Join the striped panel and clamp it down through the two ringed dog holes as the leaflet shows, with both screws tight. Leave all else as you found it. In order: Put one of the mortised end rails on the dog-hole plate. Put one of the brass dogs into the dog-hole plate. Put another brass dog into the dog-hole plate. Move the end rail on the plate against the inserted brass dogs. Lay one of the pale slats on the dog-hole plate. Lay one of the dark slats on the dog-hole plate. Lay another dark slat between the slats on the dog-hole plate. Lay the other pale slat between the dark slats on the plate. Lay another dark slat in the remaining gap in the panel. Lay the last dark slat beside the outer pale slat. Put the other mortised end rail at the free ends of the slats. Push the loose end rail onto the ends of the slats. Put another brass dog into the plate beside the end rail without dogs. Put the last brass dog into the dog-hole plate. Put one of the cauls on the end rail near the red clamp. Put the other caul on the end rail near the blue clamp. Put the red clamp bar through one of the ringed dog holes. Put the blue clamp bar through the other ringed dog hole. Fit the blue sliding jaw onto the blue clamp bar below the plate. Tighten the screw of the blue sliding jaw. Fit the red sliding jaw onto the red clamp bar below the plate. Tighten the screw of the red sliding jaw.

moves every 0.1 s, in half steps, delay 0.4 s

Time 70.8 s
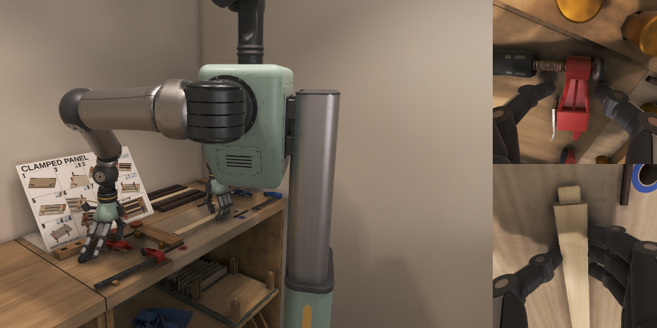C515 R470637576502600498581498441022t500479644i523519646m500519646r477519646e520525613 L389638510500600499530501595040t500530645i523397629m500472646r477399631e406524450

Li500501501
Li500502502
R498498496 Li500503502
hold
Li500503502
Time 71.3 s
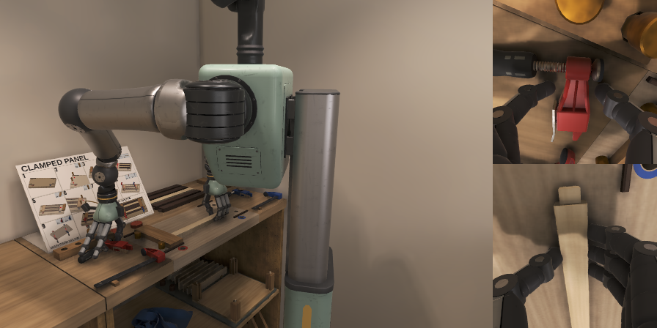C515 R468637574502600498581498441022t500479644i523519646m500519646r477519646e517526613 L389638510500600500530500595040t500530645i523396627m500472646r477399631e406524450

Li500503503
Li500503502
R498498496500500500500t500519493i500489496m500489496r500489496 Lt500498500i500498498
Rt500507498i500496499m500496499r500496499 Lt500494500m500504501
R500500496t500499500i500501500m500501500r500501500 Lt500491500m500507501
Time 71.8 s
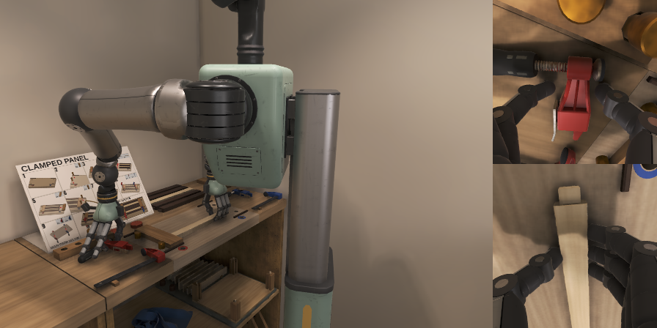C515 R468637574502600498581498441022t500479644i523519646m500519646r477519646e517526613 L389637510500600499530501595040t500530645i523399631m500472646r477399631e406524450

Lt500489499m500510500
R500498496i500501500m500501500r500501500 Lt500489500m500512500
Rt500500499i500501500m500501500r500501500 Lt500499500m500506500
Rt500498500i500502500m500502500r500502500 Lt500499499m500501499
Lt500494497i500503502m500508496r500500499
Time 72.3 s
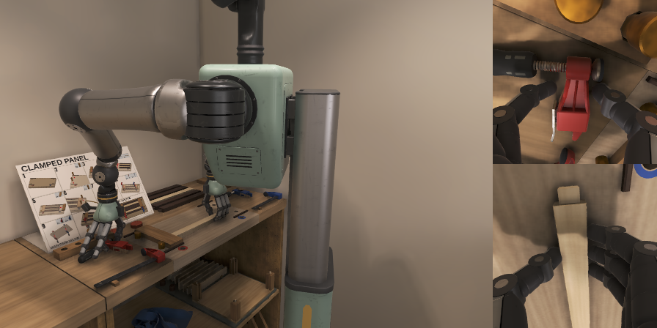C515 R468637574502600498581498441024t500478644i523520646m500520646r477520647e516526613 L389638510500600499530501595033t500526645i523397629m500475647r477399631e406524450

R502492498 Lt500488496i500506505m500515494r500503502
R502470498i500502500m500502500r500502500 Lt500486495i500506505m500519492r500506505
R500446504 L502496498t500486495i500506505r500506505
R487452539t500499501 L502476496i500506505m500518493r500504503
R473474580502500500500 L502456496502504500500i500506505r500504502
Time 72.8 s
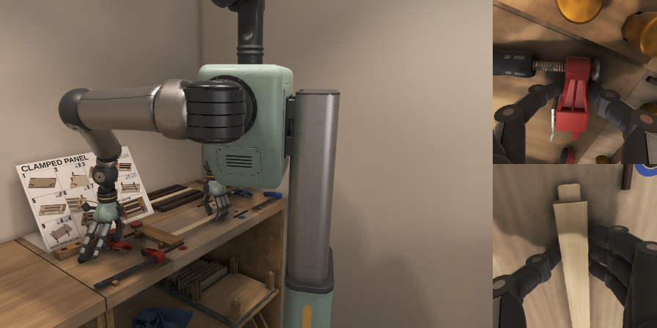C515 R468637574502600498581498441029t500476644i523523647m500523646r477522647e517526613 L389638510500600499530500595021t500521645i523397629m500482646r477400632e406524450

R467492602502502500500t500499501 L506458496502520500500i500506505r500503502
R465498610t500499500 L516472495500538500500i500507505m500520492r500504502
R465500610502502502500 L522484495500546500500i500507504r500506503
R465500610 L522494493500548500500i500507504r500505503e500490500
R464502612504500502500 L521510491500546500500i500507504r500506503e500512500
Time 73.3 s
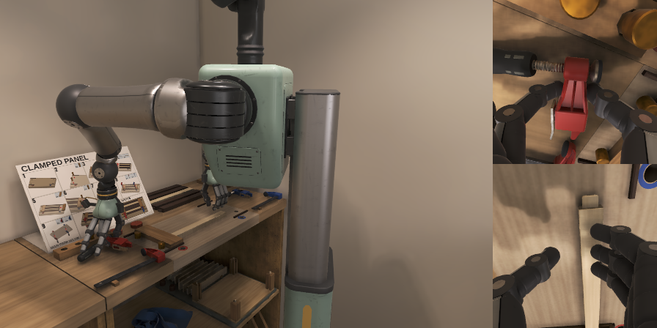C515 R464628586502600499580498441032t500475645i523524647m500524647r477524647e523523612 L389632510500600500533500594019t500519644i523404634m500482647r477410639e405519448

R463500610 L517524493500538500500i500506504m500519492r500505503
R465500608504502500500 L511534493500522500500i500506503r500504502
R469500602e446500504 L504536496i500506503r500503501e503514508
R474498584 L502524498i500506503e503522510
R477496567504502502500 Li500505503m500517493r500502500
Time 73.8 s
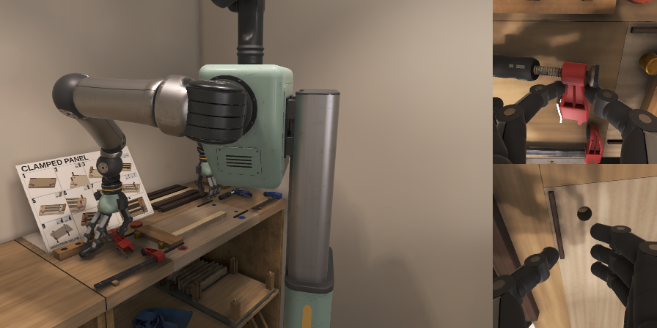C515 R456628614501600499580499440032t500474645i523524647m500524647r477524647e521523613 L394631509500600500567500575018t500518644i523413640m500483646r477416642e405517447

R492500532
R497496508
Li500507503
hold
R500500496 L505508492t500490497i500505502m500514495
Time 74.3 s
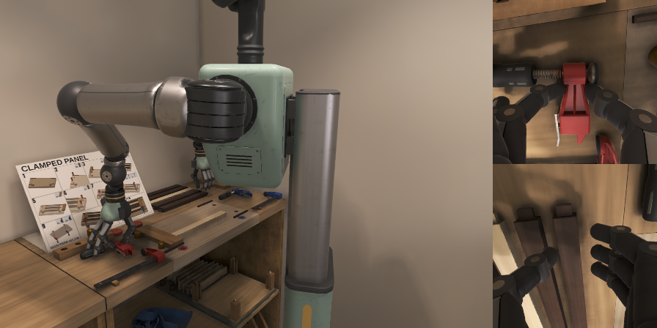C515 R447629641500600500579500438033t500474645i523524647m500524647r477524647e508524613 L394637509498600500574501567017t500519644i523415641m500484646r477422645e405520449

R501516492 Lt500496499i500502501m500505499
R503532488500498498500 L505510492t500501500i500500501m500500501
R507532488 Li500501501m500499500
R505520492 Lt500501500i500501501
R507512492 Lt500501500m500500499
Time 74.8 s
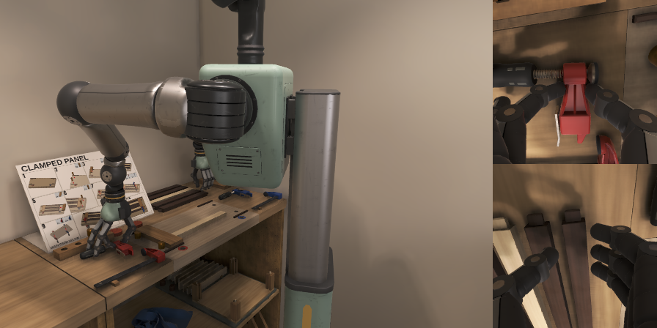C515 R447629641500600501579501438033t500474645i523524647m500524647r477524647e508524613 L394637509498600500574501567017t500519645i523416641m500484646r477422645e405520449

R507508492 Lt500503500i500501501m500498500r500498499
L503502492t500507500i500497498m500493500r500492496
L502498494t500512500i500494496m500488500r500487493
L502474494t500512500i500489492m500487500r500483490
L503446492500496498500t500512500i500489491m500488500
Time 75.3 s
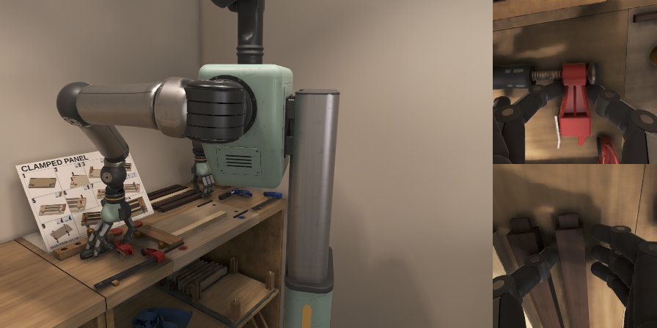C515 R448636639501600501579500439033t500474645i523524647m500524647r477524647e506526613 L395638509498600500575501567021t500521645i523413640m500482646r477422645e405521449

L506432470500476500500t500511500i500490492m500489500r500491494
L514434445500452500500t500512500i500495496m500489500r500493494
L515446423500436500500t500512500m500488500r500494495
L516458415500430500500t500513500m500488500
L516462413500426500500t500513500m500488500
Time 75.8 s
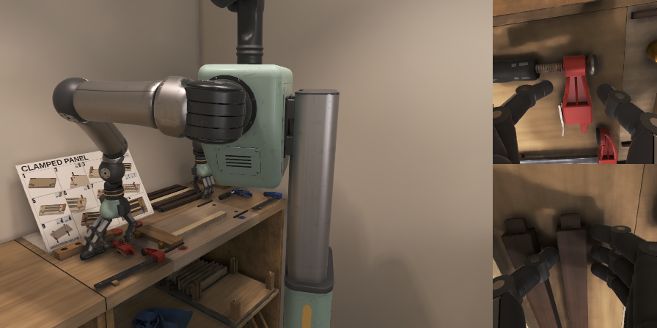C515 R448637639501600501579500439033t500474645i523524647m500524647r477524647e506526613 L395630507500600500572500570050t500535645i523402632m500467646r477404635e403515444

L516464413500424500500t500513500m500488500
L516466415500426498500m500491500
L518464413500426498500
R502498498 L518464413498426500500e506482418
L518464413498426500500e511480421
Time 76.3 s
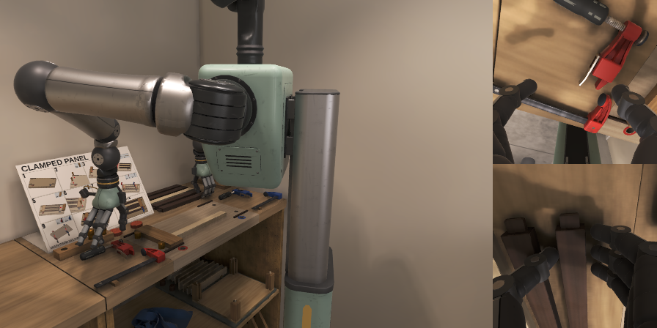C515 R448637639501600501579500439033t500474645i523524647m500524647r477524647e506526613 L398618488499600500523500597081t500550645i523398629m500451646r477398629e398510424

L516464415500428500500e519466425
L515466421500432498500e523464427
L515472433500442498500e522478439
L509480449498458500500e515492455
L506488472498476500500
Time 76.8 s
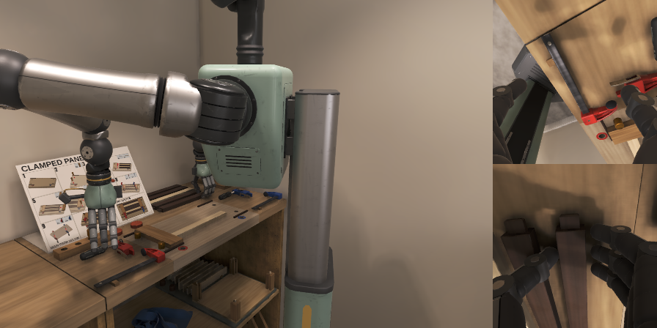C515 R448637639501600501579500439033t500474645i523524647m500524647r477524647e506526613 L403608463499600500448500585098t500559645i523398629m500442646r477398629e400504394

L503496490
hold
hold
hold
hold
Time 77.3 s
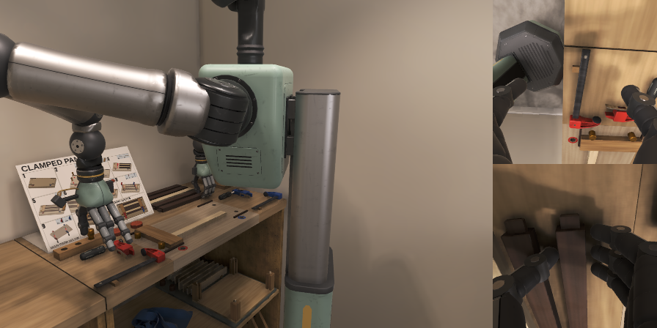C515 R448637639501600501579500439033t500474645i523524647m500524647r477524647e506526613 L406602449500600500419500558099t500559645i523398629m500442646r477398629e404501383

hold
R500496496 L500500496
hold
hold
hold
Rt500503500i500497500m500497500r500496500
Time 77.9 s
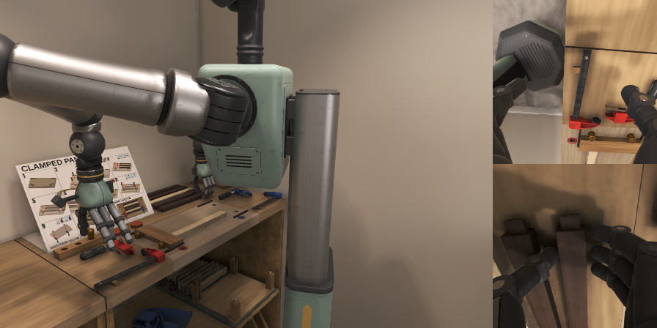C515 R448637639501600501579500439033t500474645i523524647m500524647r477524647e506526613 L405602449500600499419500558099t500559645i523398629m500442646r477398629e404501383

Rt500505500i500495500m500495500r500495500
Ri500495500r500495500
Rt500505500i500495500m500495500r500495500
Rt500503499i500498499m500499499r500498499 L502498496
Rt500513495i500493498m500494498r500494498
R502498498t500522490i500489496m500490496r500489496
Rt500524489i500488495m500488496r500488495
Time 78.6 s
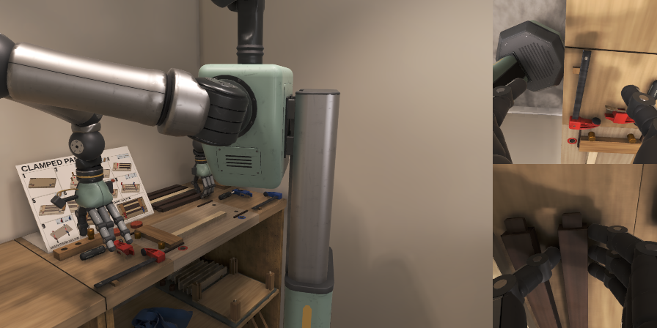C515 R448637639501600501579500439025t500477645i523520647m500520647r477520647e506526613 L405602449500600499419500558099t500559645i523398629m500442646r477398629e404501382

R504484496t500524490i500486495m500487496r500486495
R506460494t500524490
R507444480
R507442450500498500500m500487496
R507458422500496500500
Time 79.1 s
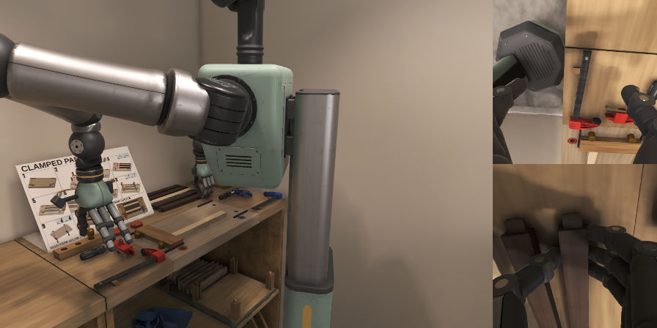C515 R448637639501600501579500439022t500479644i523520646m500519646r477519646e506526613 L405602449500600499419500558099t500559645i523398629m500442646r477398629e404501382

R507478402
R507494392
R509500392
R508498404498498500500
R507496424
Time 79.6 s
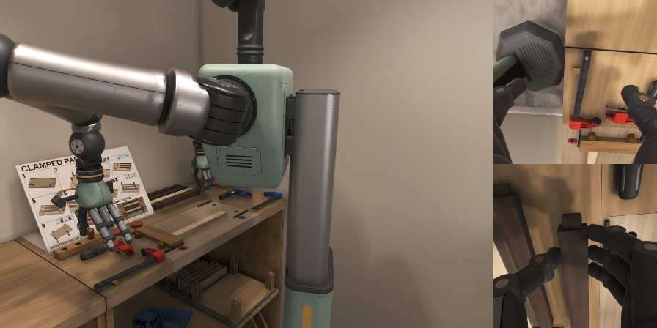C515 R450624623501600502580500440022t500479644i523520646m500519646r477519646e515523613 L405602449500600499419500558099t500559645i523398629m500442646r477398629e404501382

R505498450
R504498476
hold
hold
hold
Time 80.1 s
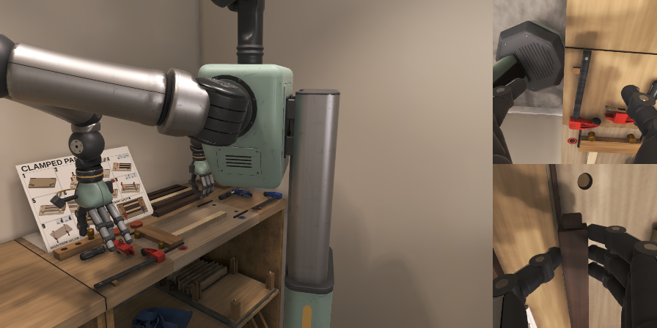C515 R451625601501600502581500441022t500479644i523520646m500519646r477519646e515524613 L405602449500600499419500558099t500559645i523398629m500442646r477398629e404501382

hold
R500498498
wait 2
R500518502498500498500
R496538504496498496500
R496542502
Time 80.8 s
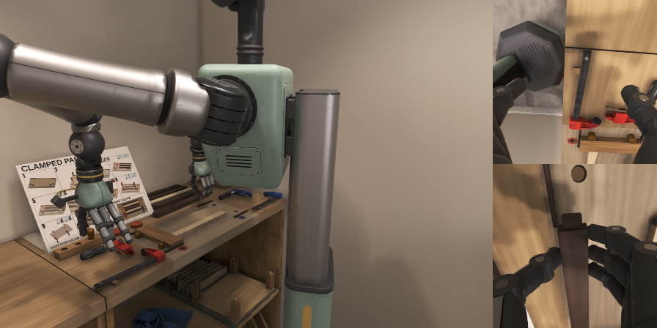C515 R451625601501600501581500441022t500479644i523520646m500519646r477519646e515524613 L405602449500600499419500558099t500559645i523398629m500442646r477398629e404501382

R498536498
R500526494e478500503
R499514492e480500499
R495504490
R495500484
